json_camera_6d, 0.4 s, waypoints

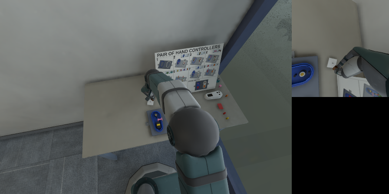R 40 5 796, 45 55 70, -68 -29 67, 0, tips 15 38 124, 16 57 125, 6 44 69. Base. Head 77 60. Camera 764, 0 -50 -87
{"arm": {"position": [0.040, 0.005, 0.796], "rotation": [-0.575, 0.779, -0.248, -0.683, -0.291, 0.670], "gripper": 0.000, "thumb": [0.015, 0.038, 0.124], "index": [0.016, 0.057, 0.125], "middle": [0.006, 0.044, 0.069]}, "base": [0.000, 0.000, 0.000], "head": [1.349, 1.051]}

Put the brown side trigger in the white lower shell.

{"arm": {"position": [0.037, 0.008, 0.787], "rotation": [-0.071, 0.881, -0.468, -0.801, 0.229, 0.553], "gripper": 0.000, "thumb": [0.015, 0.041, 0.123], "index": [0.016, 0.055, 0.124], "middle": [0.006, 0.044, 0.068]}, "base": [0.000, 0.000, 0.001], "head": [1.340, 1.050]}
